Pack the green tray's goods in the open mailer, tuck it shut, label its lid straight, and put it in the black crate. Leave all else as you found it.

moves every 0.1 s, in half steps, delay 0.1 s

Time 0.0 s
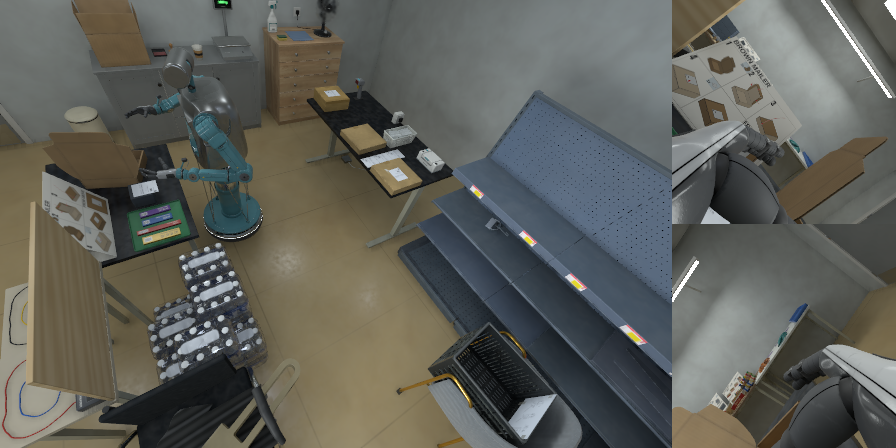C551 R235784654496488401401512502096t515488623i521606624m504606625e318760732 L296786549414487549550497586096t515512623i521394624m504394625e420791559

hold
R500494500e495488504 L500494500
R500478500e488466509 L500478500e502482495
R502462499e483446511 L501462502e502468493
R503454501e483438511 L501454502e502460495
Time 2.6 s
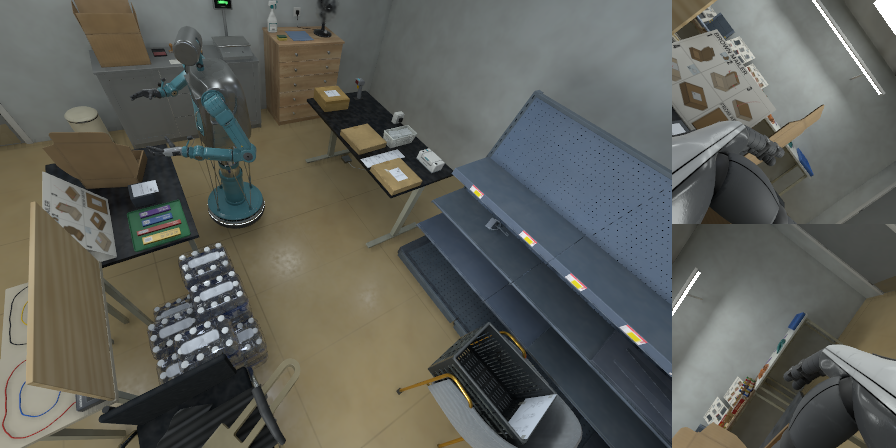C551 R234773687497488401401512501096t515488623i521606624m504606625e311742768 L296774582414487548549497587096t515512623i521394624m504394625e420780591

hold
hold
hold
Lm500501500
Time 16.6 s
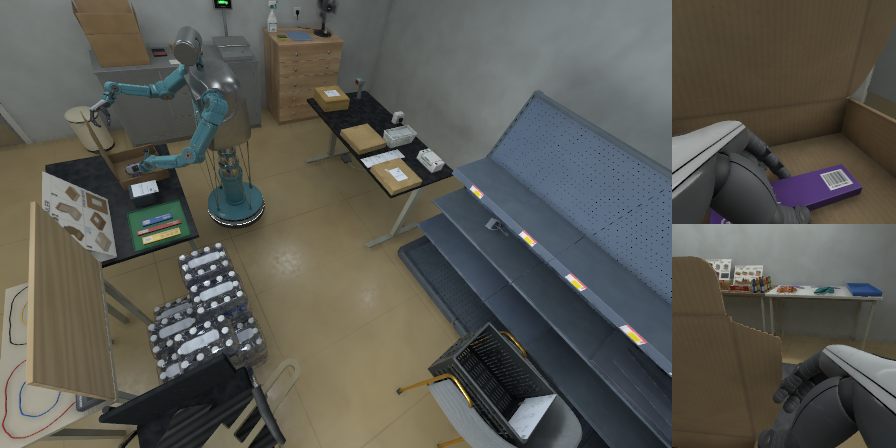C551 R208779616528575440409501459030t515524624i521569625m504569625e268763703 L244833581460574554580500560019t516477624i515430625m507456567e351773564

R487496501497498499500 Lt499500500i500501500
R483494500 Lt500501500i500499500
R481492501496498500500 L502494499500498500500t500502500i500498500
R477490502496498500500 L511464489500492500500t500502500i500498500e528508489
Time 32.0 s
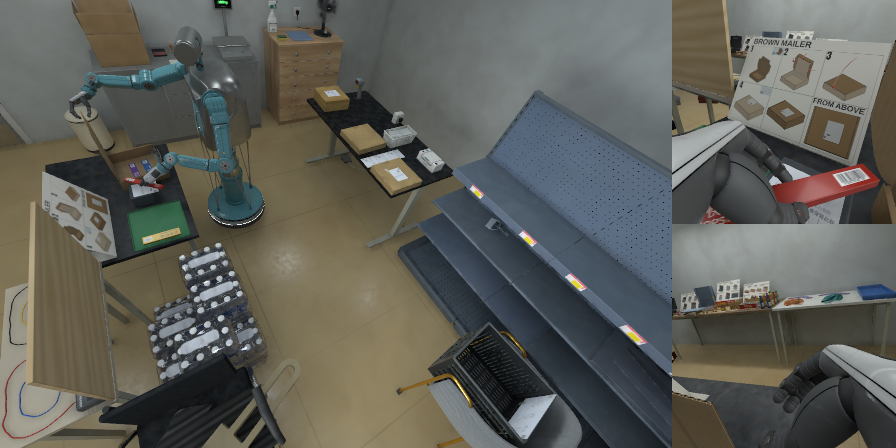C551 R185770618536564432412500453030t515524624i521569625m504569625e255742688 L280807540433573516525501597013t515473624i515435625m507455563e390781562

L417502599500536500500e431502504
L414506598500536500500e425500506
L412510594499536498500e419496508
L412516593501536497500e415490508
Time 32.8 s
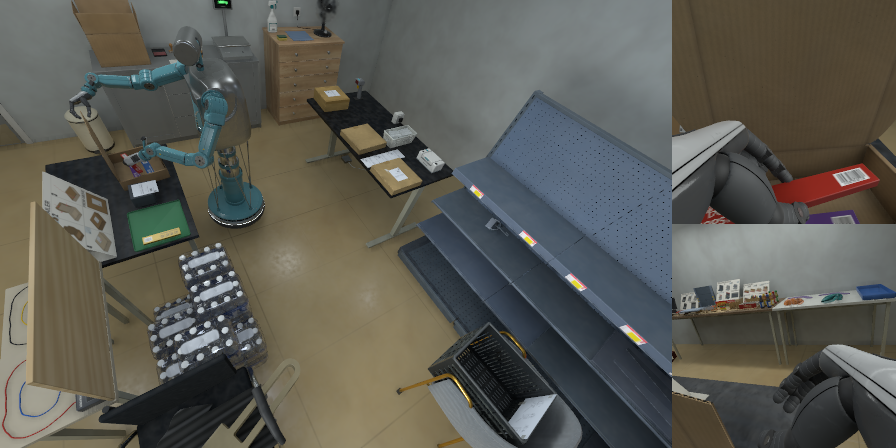C551 R185770618536564432412500453030t515524624i521569625m504569625e255742688 L247814579451574546569501572013t516473624i515435625m507455563e360778565

L491576504502516499500
L499556496501506502500
L501532497
L501512497t501495499i501505499
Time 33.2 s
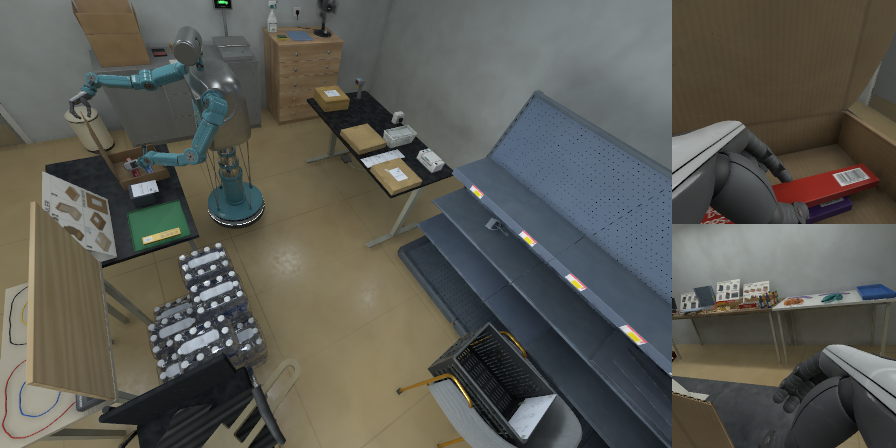C551 R185770618536564432412500453030t515524624i521569625m504569625e255742688 L243829582459574553579500562013t516473624i515435625m507455563e352775565

Lt500497499i500502499m500500501
Lm500500502
Lt500498500i500502500
Lt500499500i500501500m500500499
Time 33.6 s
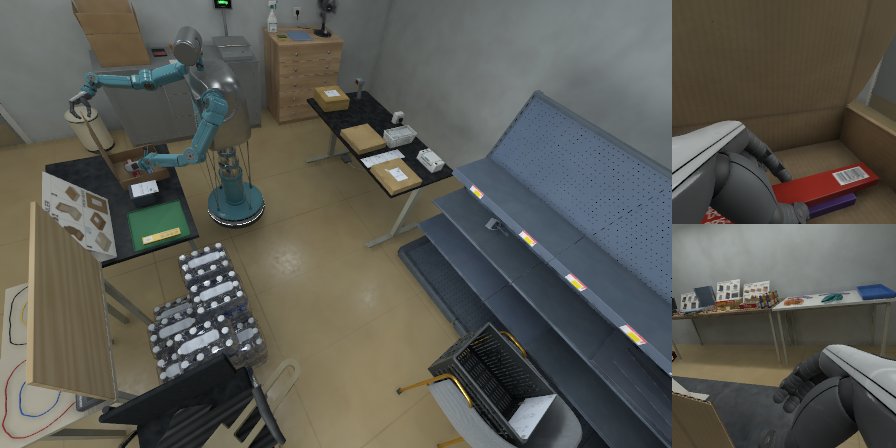C551 R185770618536564432412500453030t515524624i521569625m504569625e255742688 L243830582458574553578500562014t516473624i515433625m507455565e352775566

Lt500501500i501500500
Lt500501500i500499500
Lt500502500i500498500
Lt500502500i500498500
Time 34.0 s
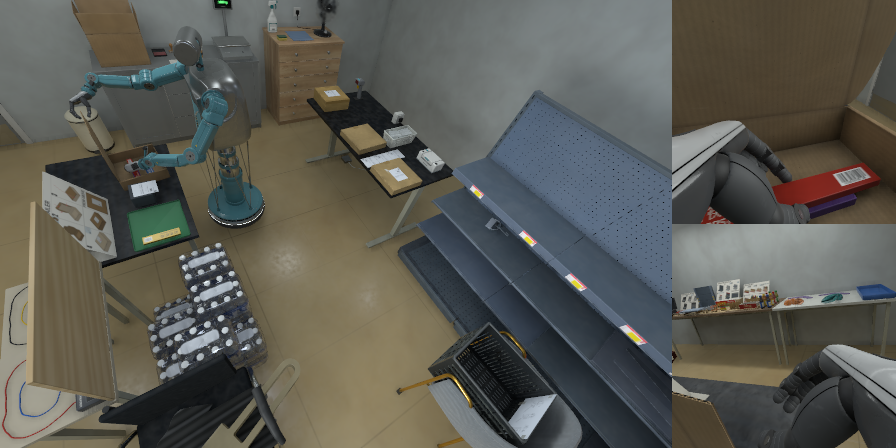C551 R185770618536564432412500453030t515524624i521569625m504569625e255742688 L243830582458574553578500562016t515475624i515432625m507455563e352775566

Lt500506500i500494500m500500502
Lt500511500i500489500m500501506
Lt500514500i500486500m500502507
Lm499501507
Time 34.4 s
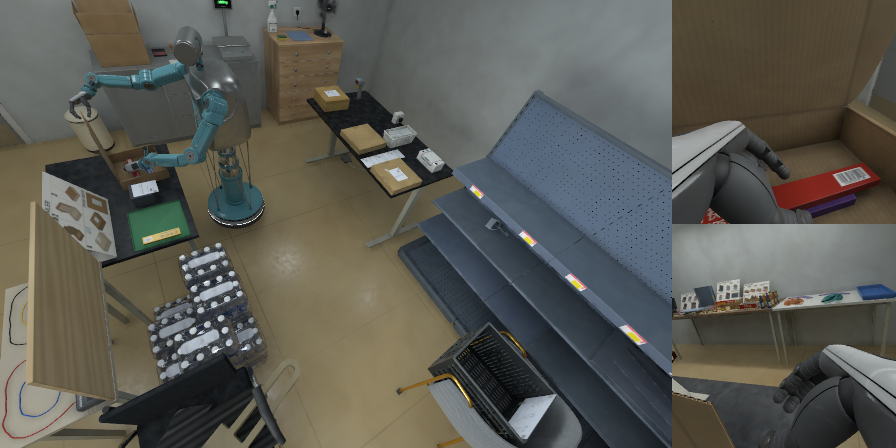C551 R185770618536564432412500453030t515524624i521569625m504569625e255742688 L243830582458574553578500562028t515483624i515423625m507456567e352775566

Lm499500505
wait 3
Lm500500501
hold
L502494499
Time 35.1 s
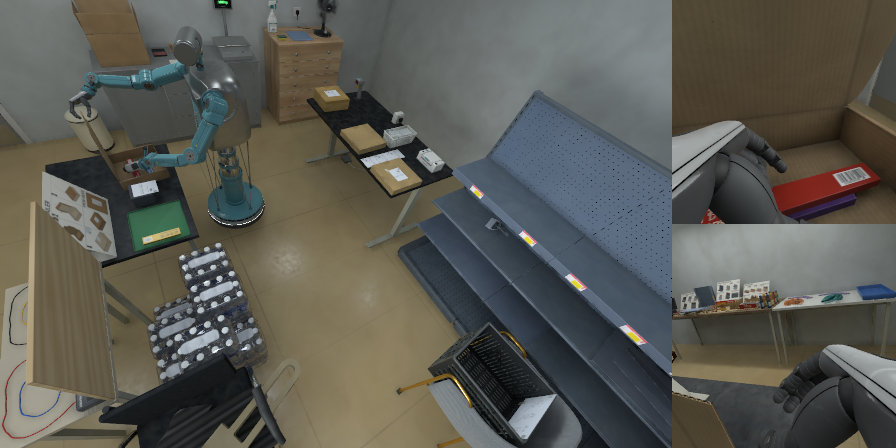C551 R185770618536564432412500453030t515524624i521569625m504569625e255742688 L243830582458574553578500562040t515491624i515416625m506457574e352775566

L510466487500494500500
L524438469500486500500
L548430441500476500500
L567440418501466502500e585518475
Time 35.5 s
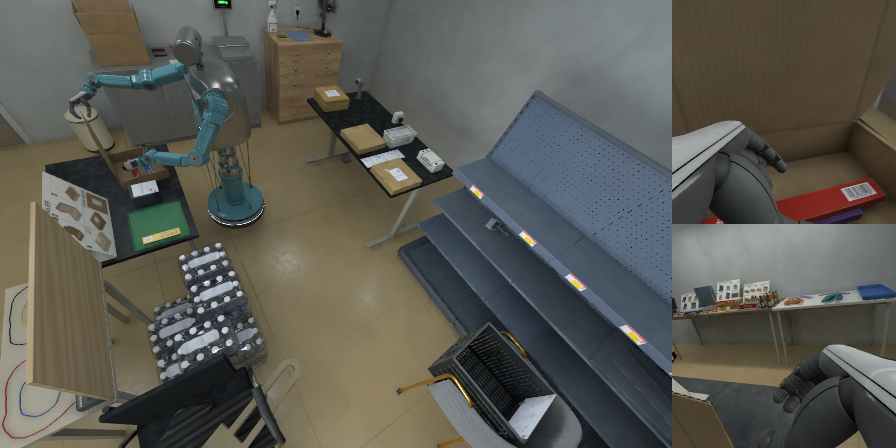C551 R185770618536564432412500453030t515524624i521569625m504569625e255742688 L247822577455574550574500567040t515491624i515416625m506457574e357777564

L578456403501462502500
L581468400501462502500
L582476397501462502500
L582482397501462502500
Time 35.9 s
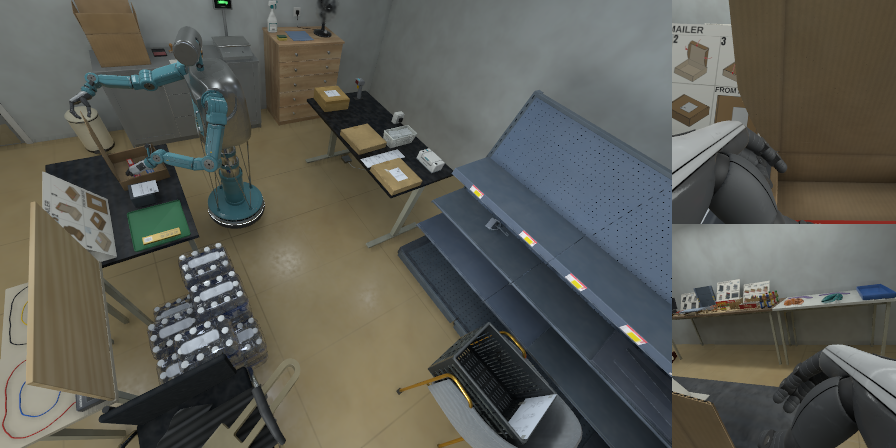C551 R185770618536564432412500453030t515524624i521569625m504569625e255742688 L265812554441573534550501587040t515491624i515416625m506457574e379780560

L582490397500464500500e569494490
L582496397500464500500e564490488
L581500395500464500500
L582504397501464502500
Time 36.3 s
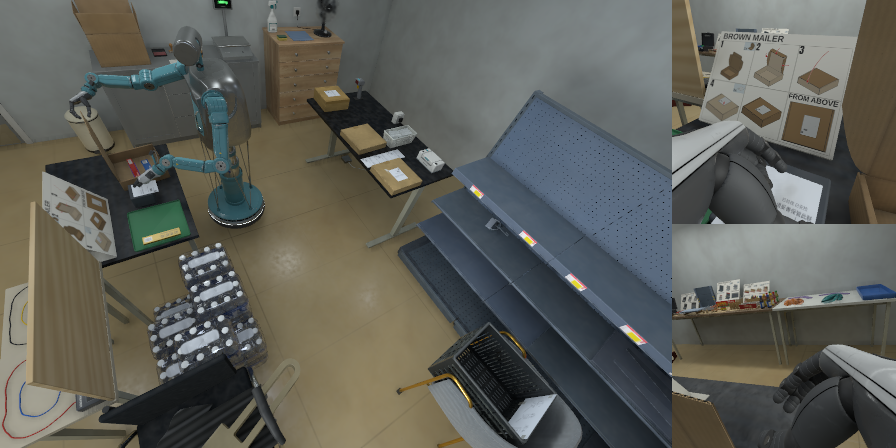C551 R185770618536564432412500453030t515524624i521569625m504569625e255742688 L280810534434573519529501596040t515491624i515416625m506457574e390779558

L582510397499464503500
L580516398498462501500e537496507
L580520398500462500500
L580522398500462500500
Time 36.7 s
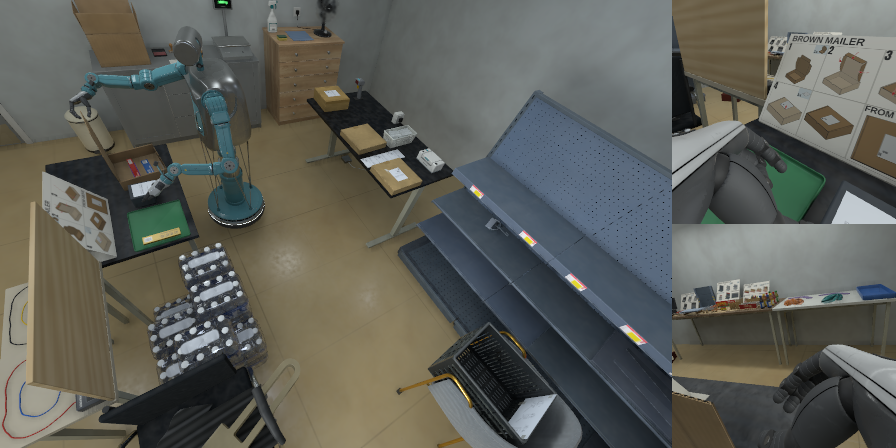C551 R185770618536564432412500453030t515524624i521569625m504569625e255742688 L297812511430572501502501600040t515491624i515416625m506457574e400778559

L579528400500462500500
L577530401501462502500e502504506
L579530400500462500500e497500499
L579526400498464501500e490500495
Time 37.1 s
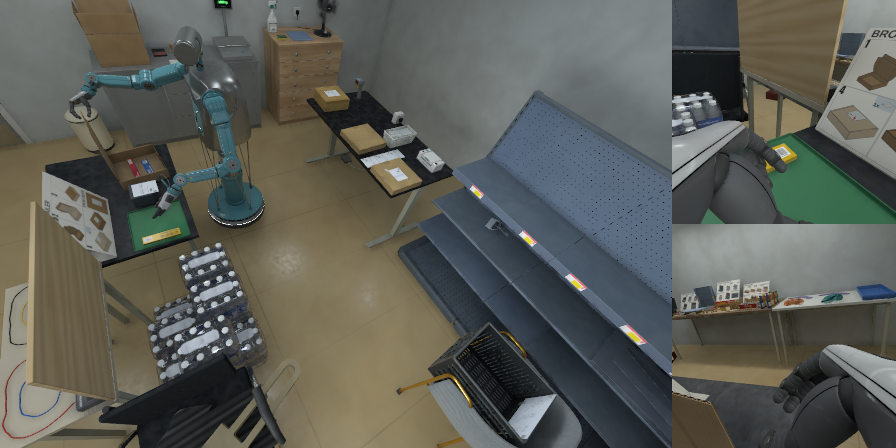C551 R185770618536564432412500453030t515524624i521569625m504569625e255742688 L317819486433571480472500596040t515491624i515416625m506457574e403778560

L574518404498464501500e482500492
L567512414500466500500e480498486
L541504445500480500500
hold
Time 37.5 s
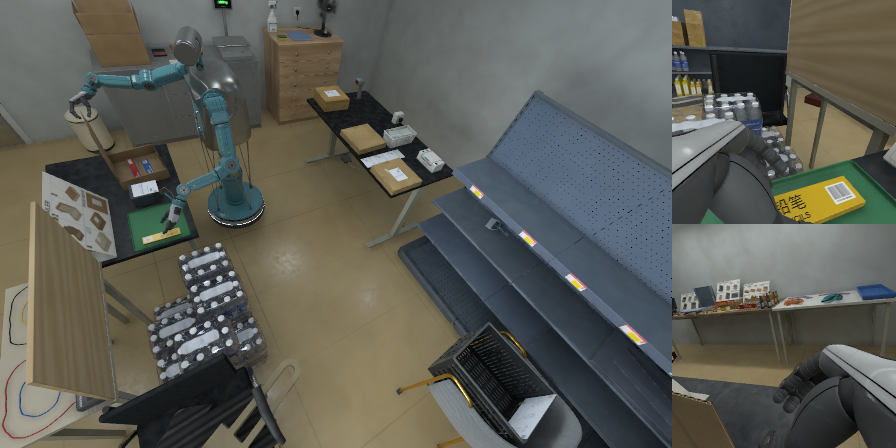C551 R185770618536564432412500453030t515524624i521569625m504569625e255742688 L330821469438571467453500588040t515491624i515416625m506457574e400777558

hold
hold
hold
hold
L481530490500498500500
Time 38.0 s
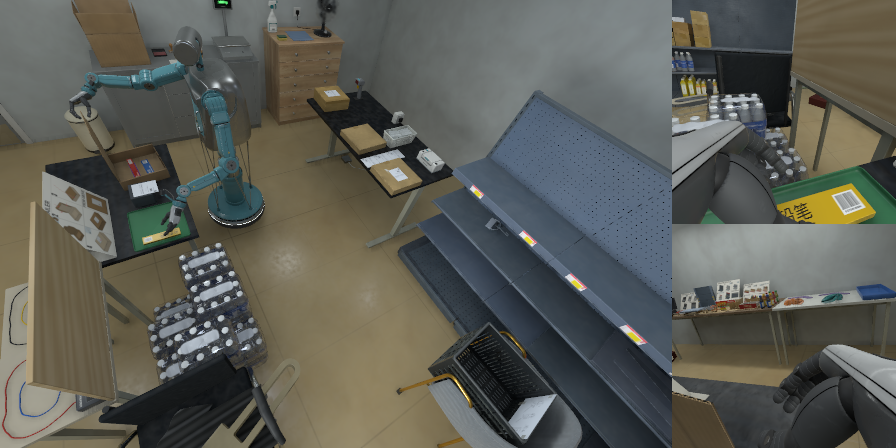C551 R185770618536564432412500453030t515524624i521569625m504569625e255742688 L330821468438571466452500588040t515491624i515416625m506457574e400777557

L465554482
L469552486500500500500
L485534495
L497524499
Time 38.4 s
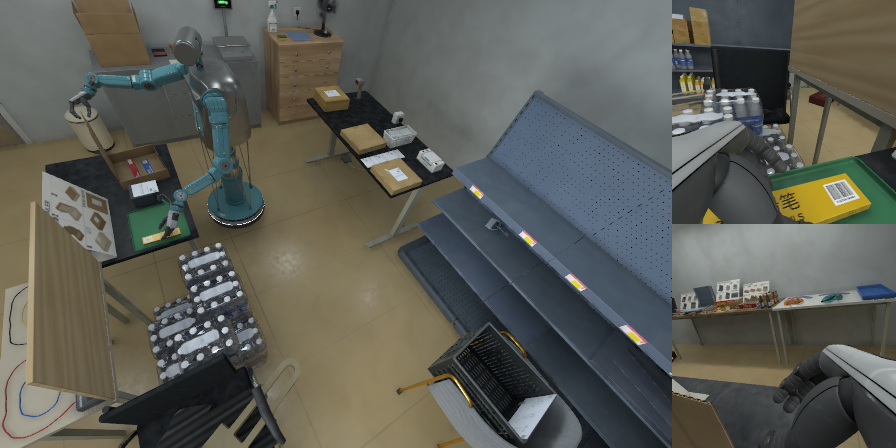C551 R185770618536564432412500453030t515524624i521569625m504569625e255742688 L325830466438571466451500587040t515491624i515416625m506457574e389779557

L500520500
L498514501
hold
hold
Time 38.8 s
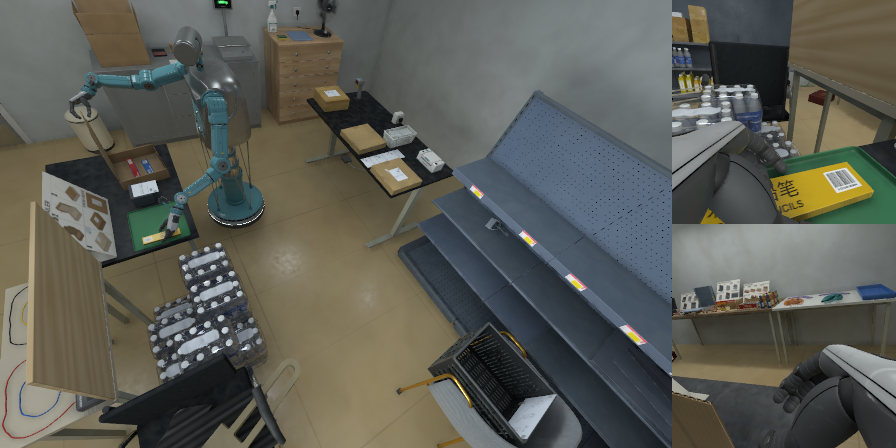C551 R185770618536564432412500453030t515524624i521569625m504569625e255742688 L325834466438571466451500587040t515491624i515416625m506457574e387779557

hold
Lt500494500i500506500
Lt500488500i500511500
Lt500488500i500512500
Lt500498500i500502500
